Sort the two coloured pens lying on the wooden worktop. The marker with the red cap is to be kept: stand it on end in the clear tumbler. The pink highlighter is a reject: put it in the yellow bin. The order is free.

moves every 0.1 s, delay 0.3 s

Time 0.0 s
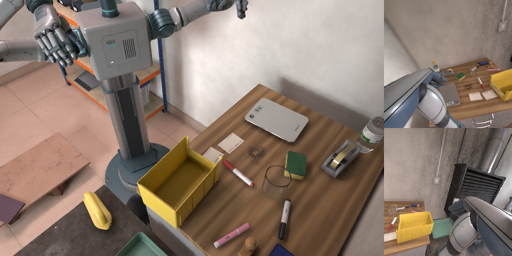C547 R422606416548587486517476404093t515490622i521603619m504605623r487605619l472601598e325625445 L527605480482593467413501549093t515510622i521397619m504395623r487394619l472398598e534628562

hold
Lm500501500
Li498500500m500515501r500508502l500502501
Li496500500m500539494r500536501l501519507
Li495500500m501557477r501558485l504543503
Lm502550466r503560464l508560482
Lm502529471r504538462l509548467
Lr503515473
Lm501503494l503506487
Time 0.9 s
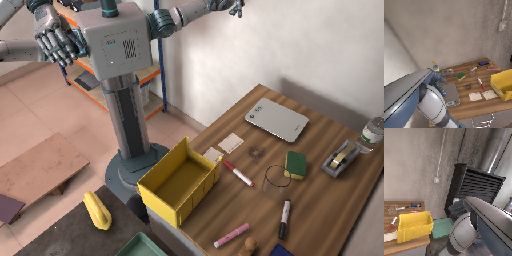C547 R422606416548587486517476404093t515490622i521603619m504605623r487605619l472601598e325625445 L527605480482593467413501549068t515510622i516397619m505458597r490461598l477453595e534628562

Lt500499500i500501500r500501495l502501494
L500507494499501500500t500488500i499511503r500501497l501501497
L500517485499502499500t500488500i499510503
L501528477497507496500t500489500
L501535470493514492500t500488500i500510502
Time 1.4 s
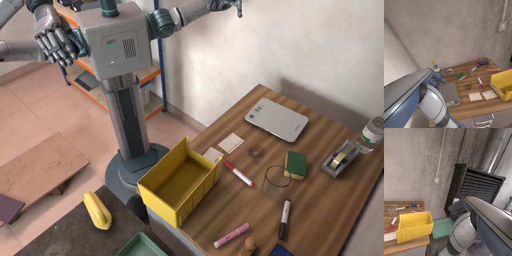C547 R422606416548587486517476404093t515490622i521603619m504605623r487605619l472601598e325625445 L526606479482592466413501550060t515507622i516400620m507463587r491468579l482467571e534629562

L501536470490518489500t500489500i500511502
L500534473488521486500t500491500i500512501
L499531476488522484500t500494500i500513501
L499529477489521483500t500496500i500505500
L499529476490521482500t500496500i500502500
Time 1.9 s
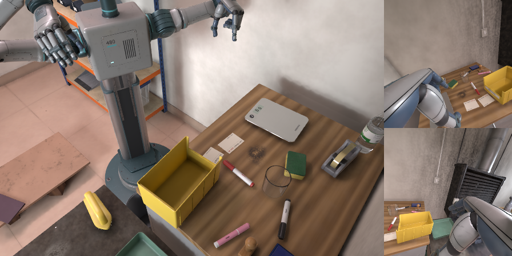C547 R422606416548587487517476404093t515490622i521603619m504605623r487605619l472601598e325625445 L527623465487590459430521569033t515488622i515417623m507463587r491469578l482468571e534641567

L500530475491521481500t500494500i500502500
L500530476492520480500t500502499i500507499m500500499r500500499
L499530476493519478500t501493498i502516498m500501497r500501497l501500498
L499529476495518477500t500499500i500500499m499500500r500500499l501500500
L499529476496517477500t500500501i500495500
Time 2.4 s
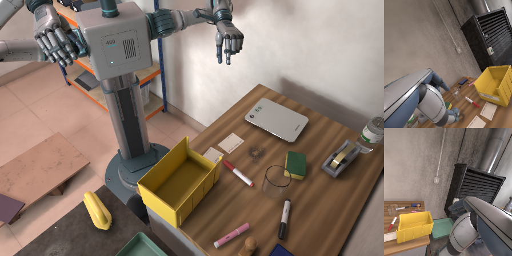C547 R422606416548587487517476404093t515490622i521603619m504605623r487605619l472601598e325625445 L527638451499585447472550582022t515482622i515426623m507463587r491469578l482468571e532651573

L499529476498517477500t500500501i499492501m500500501r500499501
L499530476499516476500t500495499i500503500r500500499
L500529476501515476500t501485496i501514498m501502496r500501496l501500497
L499528475503514475500t500499500i500499500m500500501r499500500l500499501
L499528475504514475500t499504501m500499501r500500501
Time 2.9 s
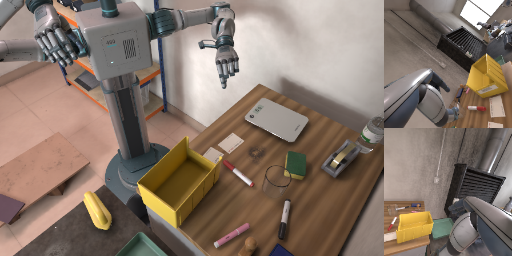C547 R422606416548587486516476404093t515490622i521603619m504605623r487605619l472601598e325625445 L528654438517579441523556580019t515479622i516427623m506464587r492469578l482468570e534649569

L499528476506513475500t499507502i499491501l500499502
L499528475508512475500
L499530473509511476500
L499534469509510478500
L500538465509508482500e501489451
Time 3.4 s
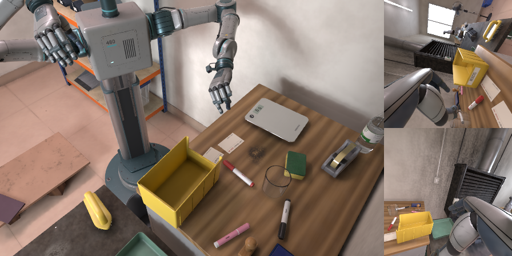C547 R422606416548587486516476404093t515490622i521603619m504605623r487605619l472601598e325624444 L528670423539571441565523572019t515479622i515426623m506463587r492469578l482467570e538640554

L501537465506505488500
L501533469
L500526475500500499500
L500520481
L500512488
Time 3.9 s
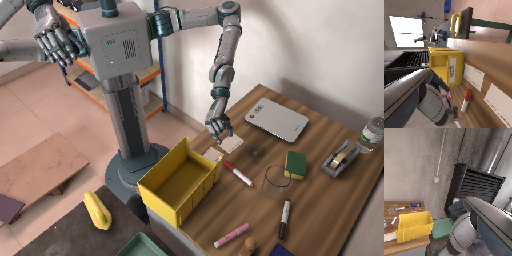C547 R422606416548587486516476404093t515490622i521603619m504605623r487605619l472601598e325624445 L529688406549567445575500566019t515479622i515426623m506463587r492469578l482467570e538634530

L501505495
hold
hold
hold
hold
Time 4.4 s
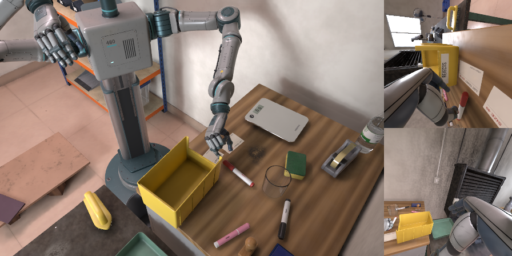C547 R422606416548587486516476404093t515490622i521603619m504605623r487605619l472601598e325624445 L529694400550567445575500566019t515479622i515426623m506463587r492469578l482467570e537636523

L503507495t500498500
L506515491500499500500t500493499i500505500m500501499r500500498l501500499
L507518490t500498500i500502500m500501500r500500499l501500500
L506516492t500494499i500505500m500501499
L504514495t500502500i500499500m500500501l500500501
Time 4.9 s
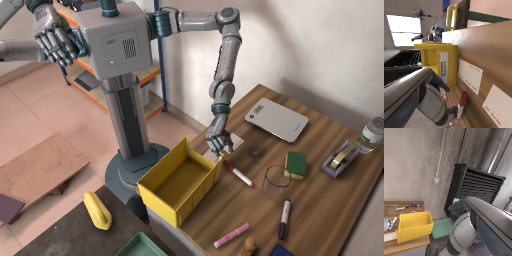C547 R422606416548587486516476404093t515490622i521603619m504605623r487605619l472601598e325624445 L530697399550567445574500567016t515477622i515427623m506463587r492469578l482467570e537637521

L502511497
L502509499
L502507499
L500505499
hold
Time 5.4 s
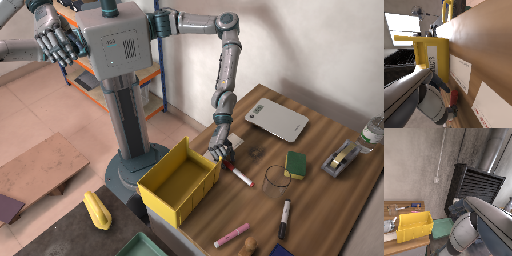C547 R422606416548587486516476404093t515490622i521603619m504605623r487605619l472601598e325624445 L532704396550567445574500567015t515476622i515429623m507464587r492469578l482468570e536639517

L500500500
hold
L500500500
L500502500
L500504500
hold
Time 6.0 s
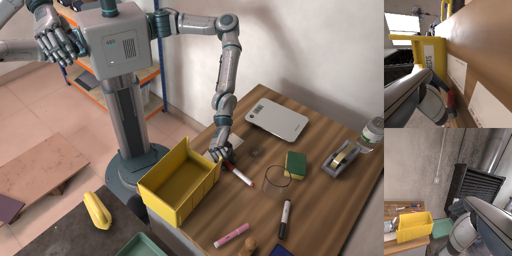C547 R422606416548587486517476404093t515490622i521603619m504605623r487605619l472601598e325624445 L532705396550567445574500567015t515476622i515428623m507464587r492469578l482468570e536640517

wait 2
Lt501495500i500504500
hold
Li500505499
Lt502496500i501506499
Lt502496500
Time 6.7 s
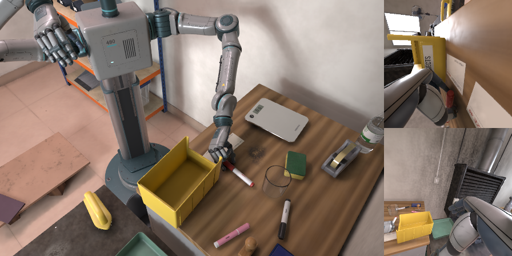C547 R422606416548587486516476404093t515490622i521603619m504605623r487605619l472601598e325625445 L532706396550567445574500567012t514474622i515431623m507464587r492469578l482468570e536641517

Lt501496500i500501500
Lt501495500
Lt501495500
Lt501495500
Lt502495500i500495501
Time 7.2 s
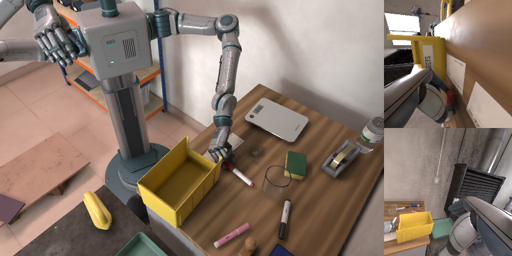C547 R422606416548587486516476404093t515490622i521603619m504605623r487605619l472601598e325625445 L532706396550567445574500567006t514470622i515435622m507464587r492469578l482468570e536641517

Lt502495498i500501500m500500499
Lt503484494i502515497m500501497r500501497l501501498
Lt505474488i505527492m500502496r500501496l502501496
Lt504474487i505529490m500502496r500501496
Lm500502496r500501496l502500496
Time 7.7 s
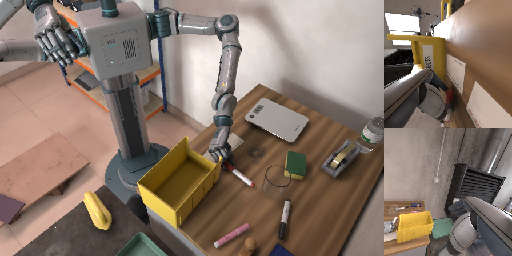C547 R422606416548587486516476404093t515490622i521603619m504605623r487605619l472601598e325624445 L532706396550567445574500567002t514465621i515433623m507464587r492469578l482468570e536641517

Lm500502496r500501496l501501496
Lt505476488m500502496r500501496l501501496
Lt506476488m500501496r500501496l501501496
Lm500501496r500501496l501500496
L501501500m500501496r500501496
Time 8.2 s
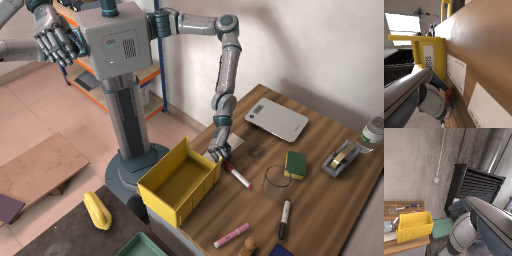C547 R422606416548587486516476404093t515490622i521603619m504605623r487605619l472601598e325625445 L532705396550567445574501567000t513461620i516436622m506466582r492470572l483469563e536641517

L501494499m500501496r500501496l500500498
L501484498m500501496r500500496l500499498
L501472496500499500500t505483492i502519494m501501496e499487503
L500465496499499502500t503491497i500510498m501501496r500500497l500499499
L501461494493496507500m500500496r500500497
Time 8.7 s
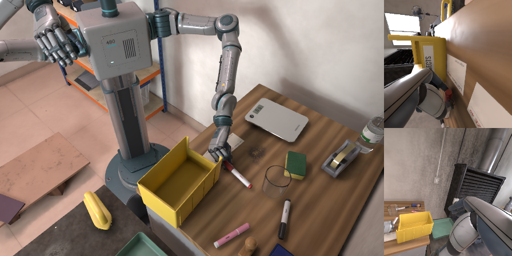C547 R422606416548587487517476404093t515490622i521603619m504605623r487605619l472601598e325625445 L532704395550567445574500567000t514462621i517436622m506467576r492472567l483470558e536638517

L502462492487493512500t502490496
L502469492484491516500t502487495i501511498m500499498
L501474492483491519500
L502478492484491521500t502484493i502513496
L503479491484491521500t503481491i503517495
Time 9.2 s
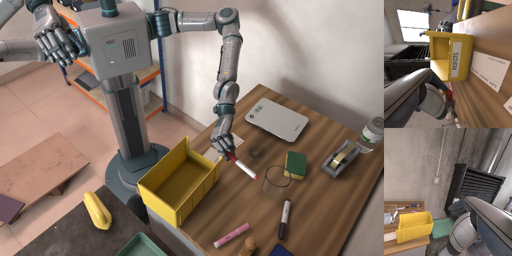C547 R422606416548587486516476404093t515490622i521603619m504605623r487605619l472601598e325624445 L532685392546566440568518571000t516464621i516437622m507468571r492472564l483469556e537638521

L504480489485491522500t503478490i504520494
L504481488486491523500t503477489i504523493
L503481486487491524500t503475487i503526491
L504483485488491524500
L504485484489492524500t504475487i500527490
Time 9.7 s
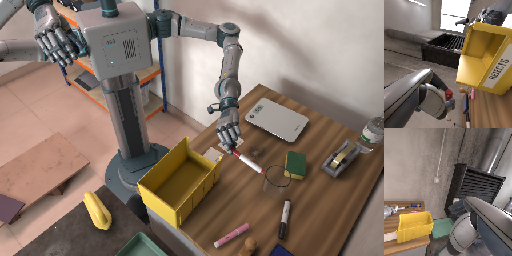C547 R422606416548587487517476404093t515490622i521603619m504605623r487605619l472601598e325624445 L533673387531563428540560570000t516462621i518436623m507467570r492472564l483469556e537659523

L504487482490492524500t507476488
L504489480492492526500t510476488
L503491479493493526500t512475488
L503493478494493526500
L503494477495494527500
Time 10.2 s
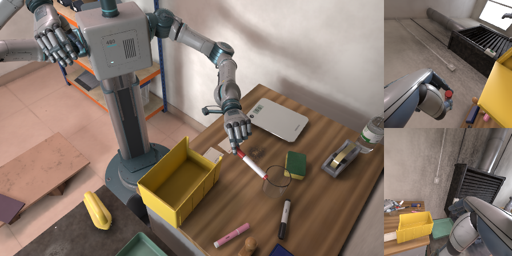C547 R422606416548587486517476404093t515490622i521603619m504605623r487605619l472601598e325624445 L535664378514558420496581558000t510461620i521438623m507467570r492472564l483469556e529676514

L503497477497494527500t510474486e482502473
L504498477498494526500e487493475
L504500477500495525500e489487477
L503503477501496525500e491482478
L503508477502496523500e492478479
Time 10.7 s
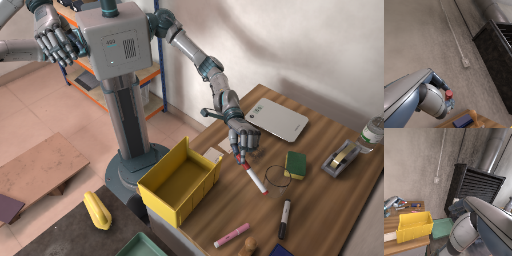C547 R422606416548587486516476404093t515490622i521603619m504605623r487605619l472601598e325625444 L536661366495554416450572549000t515462621i520438623m507467570r492472564l483469556e519679500

L503512476502496520500e491476478
L504517476502497514500e488476478
L504522479502499507500e486479479
L503521485e486485483
L502517490500499500500
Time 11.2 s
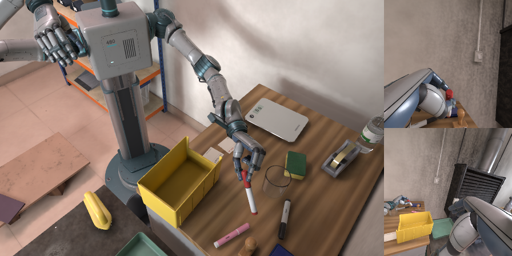C547 R422606416548587486516476404093t515490622i521603619m504605623r487605619l472601598e325625444 L537665353478550416422543546000t517462621i520438623m507467570r492472564l483469556e514668488

L501510495t506476488i500522492
Lt505484493i498513496m500500499
Lt503488495i497509497
hold
Lt499489495i500508498
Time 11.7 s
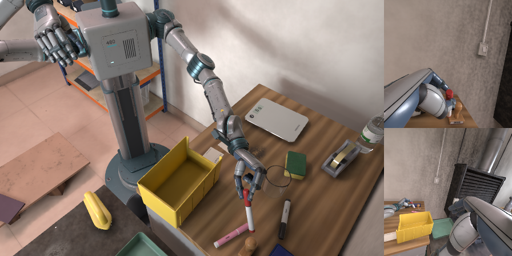C547 R422606416548587486516476404093t515490622i521603619m504605623r487605619l472601598e325625444 L538674347477550416420539545000t519462621i518437622m507467570r492472564l483469556e508664482

L499504499499502497500t499489496
L499507499498503494500
L499510500497504493500t498490496i501510498
L499511500497504494500
L500510500498502496500
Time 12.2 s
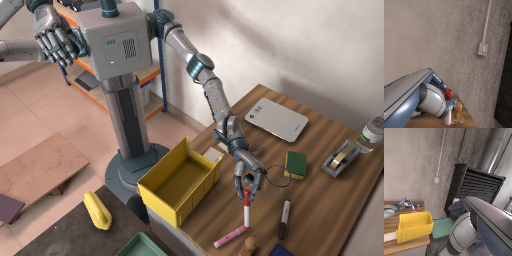C547 R422606416548587486516476404093t515490622i521603619m504605623r487605619l472601598e325625445 L538675347477549416422542546000t520462621i516436622m507467570r492472564l483469556e508664482

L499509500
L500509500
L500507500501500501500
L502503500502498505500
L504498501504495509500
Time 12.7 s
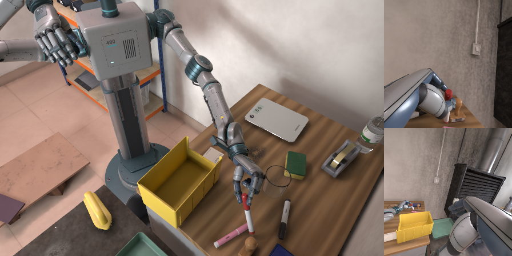C547 R422606416548587486516476404093t515490622i521603619m504605623r487605619l472601598e325625445 L538680347477548415427549548000t518462621i516436622m507468569r492472564l483469556e506665481

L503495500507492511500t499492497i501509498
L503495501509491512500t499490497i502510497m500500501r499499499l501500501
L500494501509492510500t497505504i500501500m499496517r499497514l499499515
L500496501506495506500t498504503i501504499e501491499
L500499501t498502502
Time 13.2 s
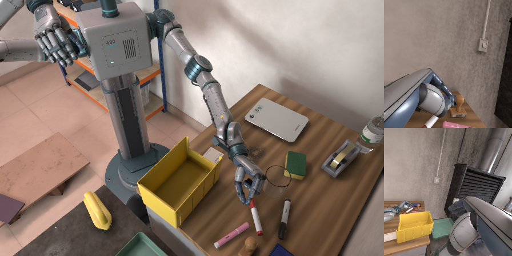C547 R422606416548587486517476404093t515490622i521603619m504605623r487605619l472601598e325625445 L539681347477552417418535545000t517455618i517444621m507468569r492472563l483469556e506664480

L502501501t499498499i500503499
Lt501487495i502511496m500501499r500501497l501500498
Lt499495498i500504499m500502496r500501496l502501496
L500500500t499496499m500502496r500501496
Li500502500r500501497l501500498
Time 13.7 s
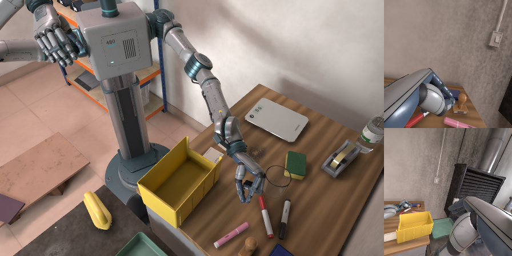C547 R422606416548587486517476404093t515490622i521603619m504605623r487605619l472601598e325625445 L539680347478556420413525542000t516458621i517447620m506464584r491469577l482468570e506662480

Lt499504501i500492502m500499503r500501500l501500499
Lt499521504i498475503m499489522r499497517l501498508
Lt499534504i501459501m498461539r496473542l497487528
Lt500539500i503463497m498440535r495441545l491457538
Lt500532497i504477497m499445518r496432526l490436524
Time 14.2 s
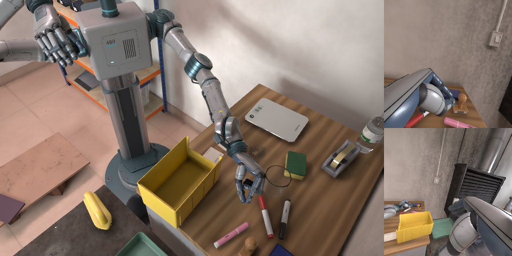C547 R422606416548587486517476404093t515490622i521603619m504605623r487605619l472601598e325625445 L539680347478556420413525542000t515465623i517437622m506463588r492470578l483469568e506662480

Lt500520496i504487497r500453505l493445504
Li502494498m500486499r501478497
Lm500494499r501491497l499489495
L501498503
L506492511501498501500r500498499e518502513
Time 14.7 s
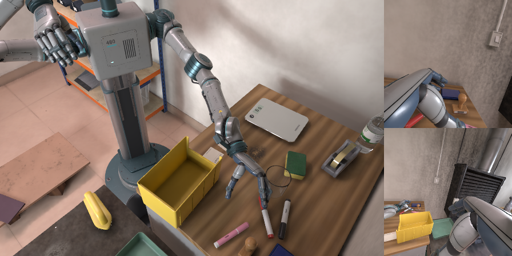C547 R422606416548587486517476404093t515490622i521603619m504605623r487605619l472601598e325625445 L539680347478556420413525542093t515509622i521397619m504397623r488397621l472401600e506662480

L512487520502496503500e528501521
L518484530505491505500e532496525
L523484537507487508500e529497526
L528486540508485509500
L531492541508485510500
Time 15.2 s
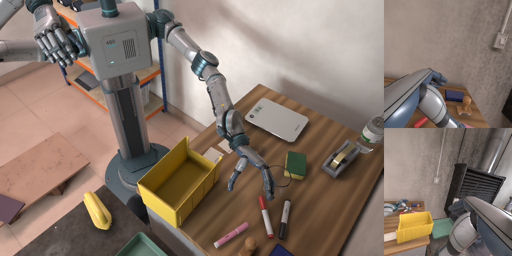C547 R422606416548587487517476404093t515490622i521603619m504605623r487605619l472601598e325625445 L544675355481558421409520536093t515510622i521397619m504395623r488394619l472399599e517662488

L532499538508485509500
L531504533507488507500
L528507528504493504500
L524509523502497502500
L520509518
